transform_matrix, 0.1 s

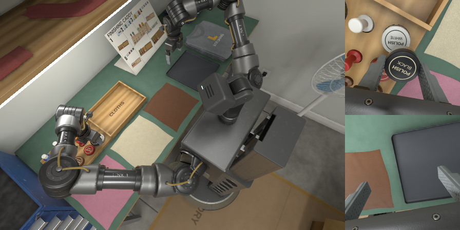R 502 -260 190, 0 0 -100, 10 -100 0, 110. L 554 358 89, 0 -1 -100, -97 -25 0, 53. Base. Camera 28 350 958, 30 -34 -89, -80 -59 -4
right matrix: 0.995 0.096 -0.002 0.502 0.096 -0.995 0.000 -0.260 -0.002 0.000 -1.000 0.190; gripper: 0.110
left matrix: 0.249 -0.969 -0.001 0.554 -0.968 -0.249 -0.007 0.358 0.007 0.002 -1.000 0.089; gripper: 0.053
base: 0.000 0.000 0.000

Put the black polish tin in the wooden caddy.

right matrix: 0.995 0.096 -0.002 0.502 0.096 -0.995 -0.002 -0.260 -0.002 0.002 -1.000 0.190
left matrix: 0.340 -0.940 0.005 0.554 -0.940 -0.340 -0.001 0.411 0.003 -0.004 -1.000 0.089; gripper: 0.047
